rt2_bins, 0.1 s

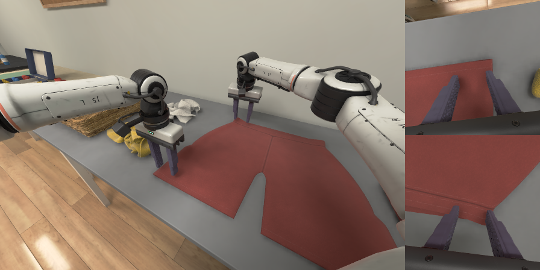R 659 -417 824, 15 -19 -97, 76 65 0, 50. L 482 -28 819, 0 0 -100, 76 65 0, 50. Base. Head -20 37. Camera 151 -30 1182, 75 -27 -60, -34 -94 0

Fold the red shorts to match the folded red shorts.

0 129 128 126 128 128 128 155 128 128 126 128 128 128 155 128 128 128 128 128
